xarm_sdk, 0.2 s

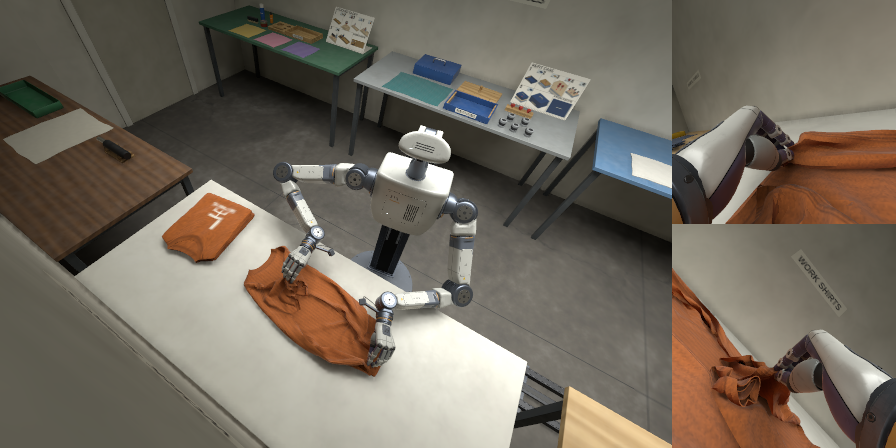R 521 -320 81, 81 -17 -57, 59 16 79, 0, tips 15 42 125, 22 52 126, 4 50 125, -13 47 122, -28 48 109. L 678 81 46, 78 -8 -63, -59 -43 -68, 0, tips 14 -37 125, 22 -51 126, 3 -51 127, -12 -48 122, -27 -49 109. Base. Camera 1033 11 1183, -60 -19 -77, -39 92 7
right.set_servo_cartesian([520.7, -319.9, 80.6, 125.6, 13.2, 87.1])
right.set_gripper_position(0)
right.move_thumb(14.7, 41.6, 124.5)
right.move_index(21.9, 51.6, 126.1)
right.move_middle(3.8, 49.8, 125.0)
right.move_ring(-12.7, 47.3, 121.8)
right.move_little(-28.1, 48.5, 109.4)
left.set_servo_cartesian([677.7, 80.5, 46.0, -132.6, -22.6, -76.5])
left.set_gripper_position(0)
left.move_thumb(14.5, -37.1, 125.3)
left.move_index(22.0, -51.4, 126.0)
left.move_middle(2.7, -50.6, 127.3)
left.move_ring(-12.4, -47.7, 122.1)
left.move_little(-27.2, -48.5, 109.2)
base.move(0.0, 0.0, 0.0)

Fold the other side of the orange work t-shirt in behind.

right.set_servo_cartesian([520.8, -320.0, 81.2, 125.6, 13.2, 87.1])
right.move_thumb(20.8, 80.5, 101.5)
right.move_index(18.1, 26.7, 113.4)
right.move_middle(4.8, 40.0, 119.6)
right.move_little(-28.0, 48.4, 109.4)
left.set_servo_cartesian([677.6, 80.6, 46.1, -132.2, -22.7, -76.9])
left.move_thumb(20.4, -79.6, 101.8)
left.move_index(17.8, -26.7, 114.1)
left.move_middle(5.4, -35.9, 119.0)
left.move_ring(-12.3, -48.1, 121.9)
left.move_little(-27.2, -49.4, 109.1)
base.move(0.0, -0.1, 0.0)
